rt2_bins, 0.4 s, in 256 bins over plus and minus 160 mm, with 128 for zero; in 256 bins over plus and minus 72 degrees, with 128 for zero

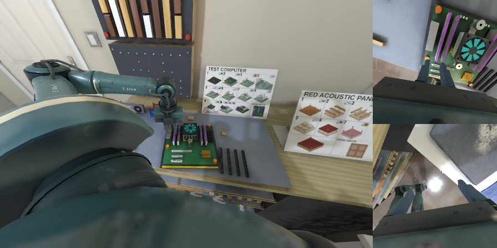R 362 -381 216, 0 0 -100, 0 -100 0, 110. L 300 380 133, 0 0 -100, 74 -68 0, 25. Base. Head 46 44. Camera 86 59 548, 50 52 -70, 72 -69 0

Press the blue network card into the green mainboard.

0 128 128 128 128 128 128 0 128 128 128 128 128 128 197 90 177 128 128 128
